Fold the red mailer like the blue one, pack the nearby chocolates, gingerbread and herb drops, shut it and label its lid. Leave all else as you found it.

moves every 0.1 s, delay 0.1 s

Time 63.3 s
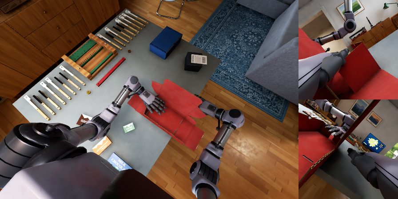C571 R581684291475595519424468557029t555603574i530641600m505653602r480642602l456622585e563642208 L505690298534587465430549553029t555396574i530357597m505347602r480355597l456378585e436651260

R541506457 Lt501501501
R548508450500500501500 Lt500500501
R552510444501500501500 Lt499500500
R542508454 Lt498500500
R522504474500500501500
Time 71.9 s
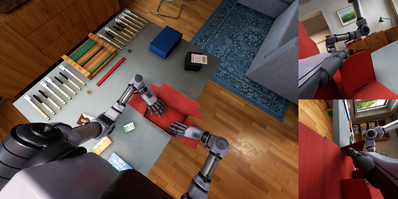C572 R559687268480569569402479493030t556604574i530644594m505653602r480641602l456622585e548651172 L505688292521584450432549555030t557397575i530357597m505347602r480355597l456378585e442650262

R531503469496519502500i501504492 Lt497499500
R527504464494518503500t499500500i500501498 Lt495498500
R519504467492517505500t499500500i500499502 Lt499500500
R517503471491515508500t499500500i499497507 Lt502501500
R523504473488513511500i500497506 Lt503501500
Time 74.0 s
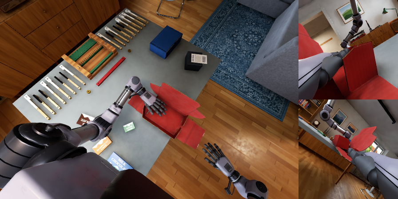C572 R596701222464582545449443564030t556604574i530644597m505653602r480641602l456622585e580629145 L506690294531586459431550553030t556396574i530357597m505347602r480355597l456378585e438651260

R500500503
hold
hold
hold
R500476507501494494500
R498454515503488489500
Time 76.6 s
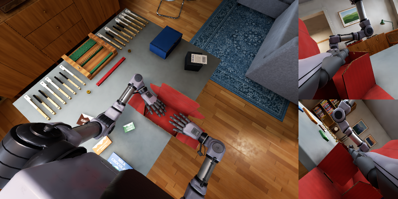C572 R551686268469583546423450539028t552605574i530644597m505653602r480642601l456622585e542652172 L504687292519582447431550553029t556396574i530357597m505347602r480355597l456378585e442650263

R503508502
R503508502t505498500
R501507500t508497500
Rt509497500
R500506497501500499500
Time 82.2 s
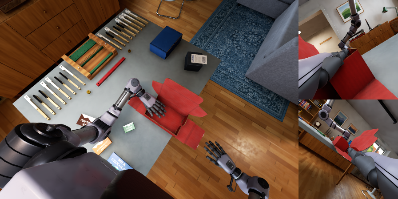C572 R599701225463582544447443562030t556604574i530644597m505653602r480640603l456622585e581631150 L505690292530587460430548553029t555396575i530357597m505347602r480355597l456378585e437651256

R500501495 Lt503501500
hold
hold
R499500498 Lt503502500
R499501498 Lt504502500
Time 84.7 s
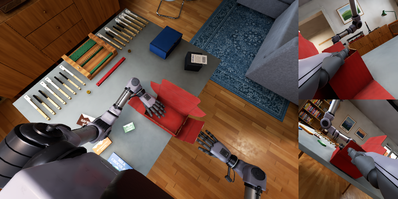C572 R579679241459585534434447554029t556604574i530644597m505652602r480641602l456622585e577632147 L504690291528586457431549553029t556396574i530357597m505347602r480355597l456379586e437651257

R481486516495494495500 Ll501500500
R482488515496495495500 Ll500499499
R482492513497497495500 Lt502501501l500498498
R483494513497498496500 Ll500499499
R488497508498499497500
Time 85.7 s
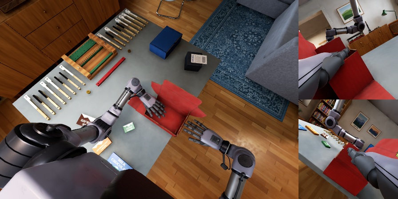C572 R568672251466591523424459551030t556604574i530644597m505654601r480642601l456622585e568642159 L505690291528586457431549553030t556396575i530357597m505347602r480355597l456378585e438651257

R499501498m500501499
R498501498m500500501 Ll500499499
hold
hold
Rm500498502 Ll500499500
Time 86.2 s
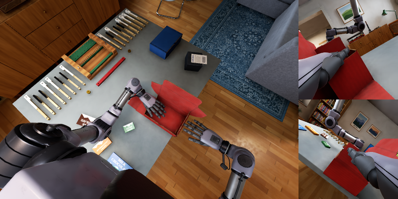C572 R567672251466591523424459551030t556604574i530644597m505654602r480642601l456622585e567642158 L505690291528586457431549553030t556396575i530357597m505347602r480355597l456378584e438651257

Rm500497502r500499500 Ll500501502
Rt501499501i500499501m500497503r500501498 Lt500501500
Rt515487508i499492508m500494506r500501498
Rt522460526i498485515m500482514r500498501l501498503 Lt501500500
Rt506431541i497472521m500476515r502483511l502492509
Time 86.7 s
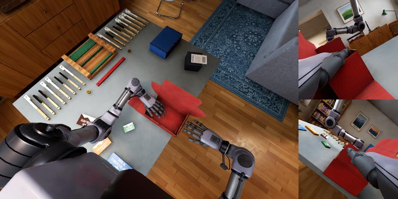C572 R567672251466591523424459551032t566596579i530638603m505649607r481639604l456622585e567642158 L505690291528586457431549553029t554396574i530357597m505347602r480355597l456378586e438651257

Rt466413542i497472518m500470514r503474515l503485514
Rt444424524i498479511m500476507r502477512l504484513 Lt501501501
Rm500481505r501486506 Lt501501501
Rt477478497m500487502r501492502l501494504
Rt488492498m500491502l501496502
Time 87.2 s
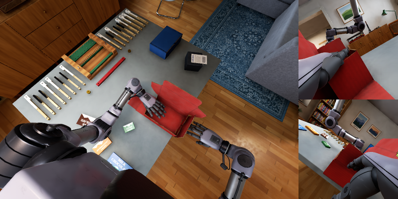C572 R567672251466591523424459551096t523493625i526604625m505608625r484610622l460604602e567642158 L505690291528586457431549553029t555396574i530357597m505347602r480355597l456378586e438651257

Rl500498501
Rm500498500
Rm500501500l500501500
Rt500503501i500499500m500498499r500497500l500499501 Ll500500499
R497495502502500504500t500502501m500500499
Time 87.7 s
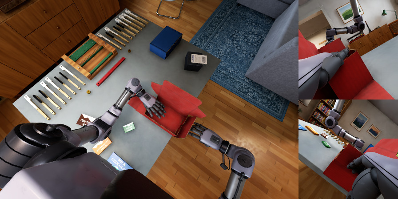C572 R567672251467591523424459551096t515488623i526603625m505601626r484606622l460602603e567642158 L505690291528586457431549553029t555396574i530357597m505347602r480355597l456378586e438651257

R492487506506500510500i500501500
R488484509508500512500m500503500 Ll500500501
R486487511508500511500t500501500m500499500 Ll500500501
R483494512506500508500t500504500i500500499m500496500r500496500l501497501 Lt502501500
R481500512503500506500t500506501i500498500r500495500l501496502
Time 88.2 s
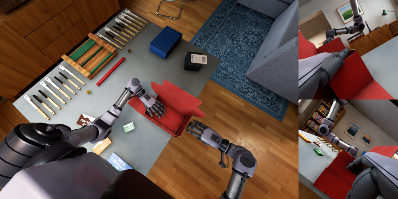C572 R562666256453582532432443545094t515491624i525601626m505600625r484603622l461600604e567643161 L505690291528586457431549553029t555396574i530357597m505347602r480355597l456378585e438651257

R479504512i500499499r500495500l500499501
R480507512501500502500i500502498l500501500
R481509511t500504500i500501498m500496500r500495500l500498501
R483510510500500500500i500498498m500495500r500495500l501496502
R485510507498500498500t500503499i501510497r500495500 L498510494
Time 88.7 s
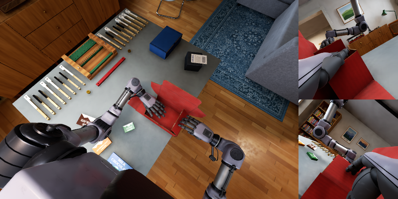C572 R552669263449578535435438544080t515498625i525593627m505594625r485595622l461597606e555649168 L505690291528586457431549553029t555396574i530357597m505347602r480355597l456378585e438651257

R487511506497500496500t500503499r500497500l501496502 L498508494497500500500
R490511504497500496500t500504501i500498500m500499501l501496501 L498504495t502502501
R493510503498500496500t500514501i499486501m500497500r500499500 L498501496497500500500
R497507501498500497500t501523500i499482501m500494500 L499500496t501501501l500499499
Rt501522498i499487500 L500501497498500500500t502501500
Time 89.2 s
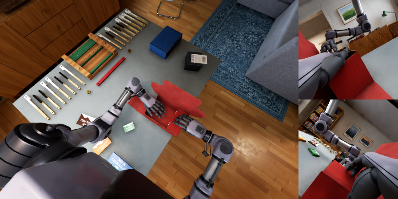C572 R547673266452582532432443545071t515506625i525594626m505589625r485591622l463590608e547651173 L504689290527586456431549552030t556397575i530357597m505347602r480355597l456378586e438651257

Rt499489499i500502499m500502500l500498501 Lt499499500
R499500500t499484499i501505499m500504500
Rt500482499i501506499m500505500 Lt501500500
Rt500494500l500501500 L499501499t501500500
Rt500501500i500501500
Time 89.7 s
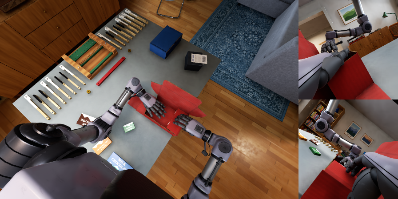C572 R547674266454583531431444546077t515500624i525592625m505592625r485591622l463589609e546651174 L504689290527585455431550552030t557397575i530357597m505347602r480355597l456377584e438651257

Ri500499500m500501501 Lt500500499
Rm500500501l500501500 Lt501500499
L499501499498501501500t499499499
Rm500499500 L499500498498502502500
Rm500498500 L499500497498502502500t498499500
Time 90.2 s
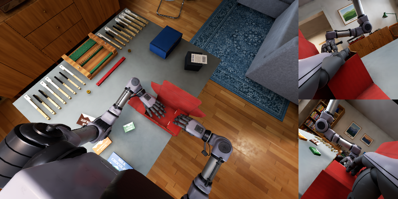C572 R547674266454583531431444546074t515503624i525591625m505593626r485591622l463590609e546651174 L504689290526584453431550552030t557396574i530357597m505347602r480355597l456377584e438651258

L499501497498501501500l501501500
Rm500497500 L499501498498501501500
Lt500501501l501501501
Rm500497500 Ll500499500
Lt500500501
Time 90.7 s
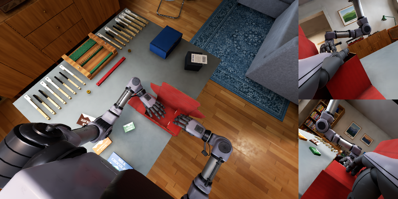C572 R547674266454583531431444546074t515503624i525591625m505593625r485591622l463590609e546651174 L504689289524584451431550552029t556396574i530357597m505347602r480355597l456378585e439651258

Rm500496500 Ll500501501
R501501499 L501501500501499499500l501501501
R502501498m500496500 Lt500500499
R503500498m500496500 L501500501501499499500t500500499
R502500498m500496500 L501500502501499499500
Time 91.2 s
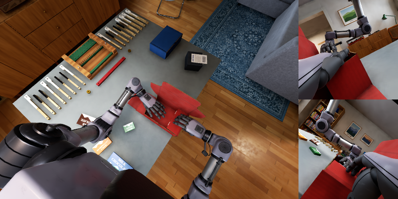C572 R548674266454583531431444546074t515503624i525591625m505592625r485591622l463590609e547651174 L504689289525584453431550552029t556396574i530357597m505347602r480355597l456379586e438651258

Rm500496500 Lt499499500
hold
hold
Lt500500501l500499499
Lt501501500
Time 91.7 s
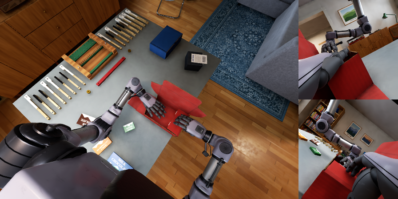C572 R548674265454583531431444546073t515503624i525591625m505590625r485591622l463590609e547651173 L504689290527585454431550552029t555396574i530357597m505347602r480355597l456379586e438651258

Lt501501500
hold
R500502500t500502500i500496501r500498500l500498501 Lt498499500
R498507502498500497500t500505500i499493500m500495500r500495500l501496501 Lt497499500
R496512503496500494500t500505500r500495500l501495500
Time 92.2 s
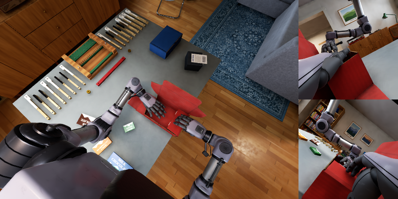C572 R548674265454583531431445546071t515504624i524589625m505590625r485590622l463588609e546651174 L504689290527585454431550552030t556396574i530357597m505347602r480355597l456378585e438651258

R495513504495500493500t500502500i500501500m500500499r500495500 Lt501501500
R496512502495499493500t500506501i500499501m500501500 Lt499500500
R497509501495499493500t500505500 Lt501500500
R498506501494500493500t500507500i500495500m500497500r500497500l501498500 Lt499500500l500500501
R499505501493500494500 Lt501500500
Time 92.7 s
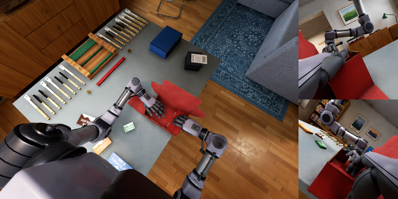C572 R546680266464590524425457550061t515512625i524586626m505588625r486584622l464584609e537652181 L504688290526585454431550552029t555396574i530357597m505347602r480355597l456378585e438651258

R500504500493500494500t500504500i500495500m500496500r500496500l501496500 Lt500500501
R500504500492500494500t500504500i500495500m500496500r500499500l501496500 Lt501500500
R500503500492500495500t500504499i500495500m500496500r500499500l501496500 Ll500500499
R500503501492499495500t500504499i500495500m500496500r500499500l501497500 Lt501500500
R501504500492500495500t500504500i500495500m500496500l501497500
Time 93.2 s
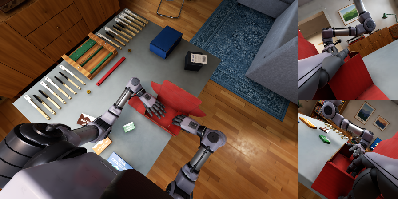C572 R547682266473596511421471554049t515518624i524581626m505582625r486581621l465578609e532652189 L504688290526585454431550552029t555396574i530357597m505347602r480355597l456378586e438651258

R501504500491500495500t500504500i500495500m500496500l501497500 L500502499
R502503499491500496500t500504500i500495500m500496500r500499500l501497500 L500504499l501501501
R502503499493500497500t500504499i500495499m500496500l501497500 L500505499
R502503498495500497500t500504499i500495499m500496500l501497500 L500506499
R502504498m500496500r500499500l501497500 L500506498l501501501
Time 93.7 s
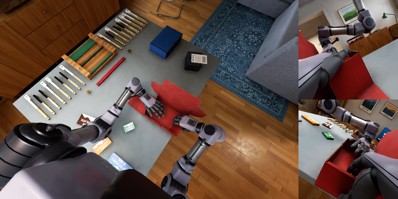C572 R548683266479598498419484557038t515524624i523575625m505577625r486580621l466573609e528651195 L504689290527585454431550552030t557396574i530357597m505347602r480355597l456379586e438651258

R503504498t500502500i500496500 L500506498
R503504498t500503500i500496500m500497500l500498500
R503503498t500505500i500496500m500497500r500499500l500499500 Lt499500500
Rt500506499i500495499m500497499
R501502499t501506498i500494499m500496499r500499500 Ll500499500
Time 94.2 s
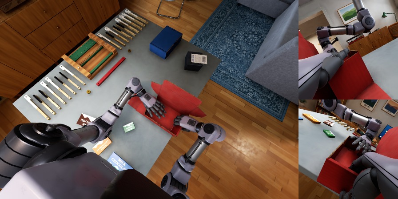C572 R549685265481598497419486557028t515529623i523571625m505573625r486579622l467571609e529652195 L504689290527585455431549553029t555396574i530357597m505347602r480355597l456380586e438651258

Rt501506498i499494499m500496499r500498500
R500500499t501506499i500494499m500496500 Lt499500500l500500501
Rt500507499i500494499r500498500 Ll500499499
Rt501509498i499493499m500496500r500498500l500499500 Ll500499499
Rt501511497i499491499m500495499r500498500 Ll500499499
Rt501512496r500498500
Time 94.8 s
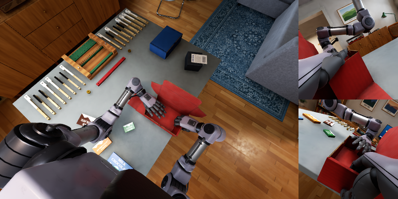C572 R549685265481598497419486557024t515531623i522569625m505571625r487576622l467570609e529651195 L504689290526585455431549553029t553395574i530357597m505347602r480355597l456378585e438651258

R501501498503501500500t501513496i499490497m500494498r500498500l500499500 Ll500499499
R502502496515502502500t501515495i499489497m500493498r500497500 Ll500499499
R502502493527503504500t502516495 Ll500499499
R501502491530503505500t502516495i499489498r500497500l500499500 Lt502500501
R501502492527503505500t502516495i499487497m500493498r500497499 Ll501501501
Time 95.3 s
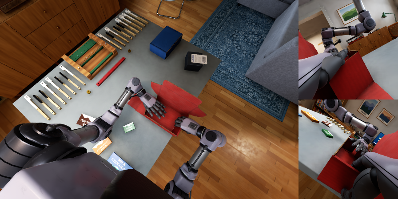C572 R549685265478596517421473555021t515533622i522568625m505569625r487573622l467570609e532653183 L504689290527585455431550553029t553395574i530357597m505347602r480355597l455376583e438651258

R501501494521503504500t502516495i499485496m500492498r500497499 Ll501501501
R500501496514502503500t503517494m500491497 Lt503501500l501500500
R500501498508501502500t503517494i499484495 Ll501501501
Rt503519494i499484495
Rt502519493 Lt502501500l501501502
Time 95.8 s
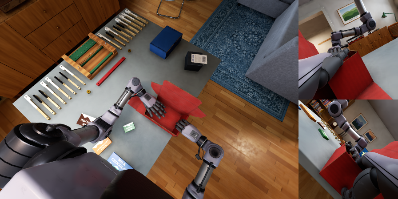C572 R550685264474585545425453546019t515534622i522568625m505568626r487571621l467572609e539651166 L504689290527585455431550553030t556396574i530357597m505347602r480355597l456378585e438651258

R500501500499499500500t502520493i499484495m500492497r500498500 Lt502501500l501501501
R500502501492495497500t503521492m500491497 Lt501500500l501501501
R501503501485491495500t503522491i499483494m500491496r500497500
R501506501483490494500
R501508500485492494500t502523490i498480493m500490496r500497500l500498500 Lt499500500
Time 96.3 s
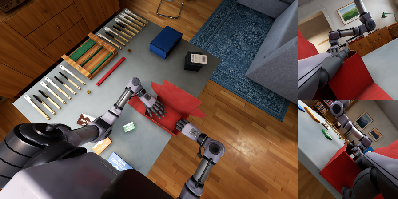C572 R550685264476592531419463545017t516536622i522568625m505568625r487569621l467569609e536652177 L504689290527585455431550553030t558397574i530357597m505347602r480355597l456379586e438651258

R501510499489496495500 Lt497499500
R500513498492498496500t502523490i498481494m500491498r500496499l500498500 L499505498l500499499
R500515498494499497500 Lt499500500l500499499
R500517497 Ll500499499
R500517497 Lt501500500
